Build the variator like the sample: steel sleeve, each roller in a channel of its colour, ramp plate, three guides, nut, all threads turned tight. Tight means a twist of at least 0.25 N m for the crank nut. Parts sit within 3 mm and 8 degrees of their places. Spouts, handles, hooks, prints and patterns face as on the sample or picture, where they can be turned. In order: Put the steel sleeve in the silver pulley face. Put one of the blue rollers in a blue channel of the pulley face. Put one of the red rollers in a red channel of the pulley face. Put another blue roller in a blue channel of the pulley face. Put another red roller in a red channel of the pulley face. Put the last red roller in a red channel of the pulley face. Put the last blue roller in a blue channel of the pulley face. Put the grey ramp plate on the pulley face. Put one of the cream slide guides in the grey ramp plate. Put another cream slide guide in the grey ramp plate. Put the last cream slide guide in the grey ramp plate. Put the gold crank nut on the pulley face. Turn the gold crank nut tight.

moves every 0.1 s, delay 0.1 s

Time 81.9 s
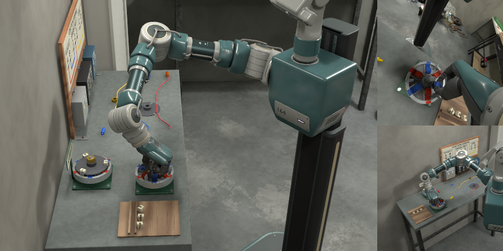C534 R481756562488599498599512505003t515533624i516558625m506546563r490542556l478542551e479682632

hold
R501500499500500498500
hold
hold
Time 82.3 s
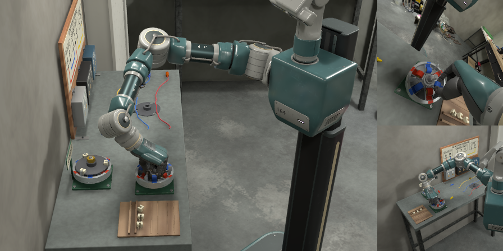C534 R480757562499600498600501506003t516533624i516558625m506546563r490542556l478542551e478685631

Rt501511497i502490497r500501500
Rt500504499i500497499
Rt500499500i500501500r500499500
Rt500499500i500501500r500499500
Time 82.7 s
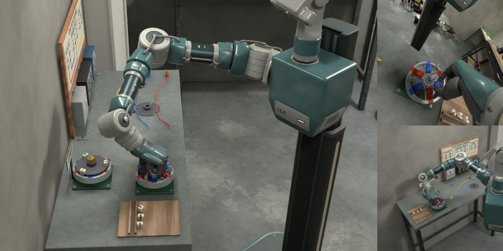C534 R480757562499600498600501506004t516533624i516558625m506546563r490543556l478542551e478685631

Rt500498500i500501500
Rt499497500i499502500
hold
Rt499497500
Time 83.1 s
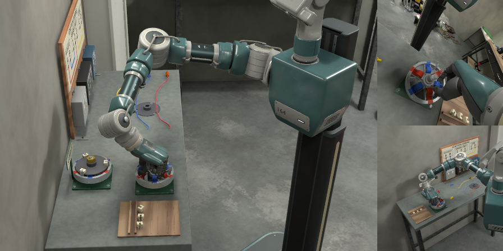C534 R480757562499600498600501506006t517532624i516560625m506546563r490542556l478542551e478685631

Rt498497500
Rt498496500
R500499500
R500493500
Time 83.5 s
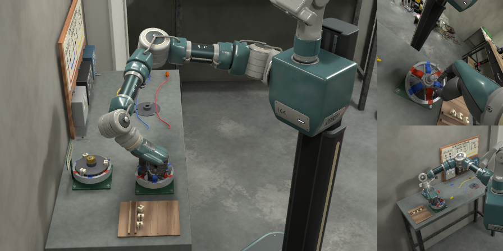C534 R480757562499600498600501506008t517531624i515562626m506546563r490542556l478542551e478685631

R500484501
R501473508500501500500t498497500
R500467518500504500500t498496500i500503499m500500501
R498473534501508500500t500493501i500510500m500501503r500498503l500499501
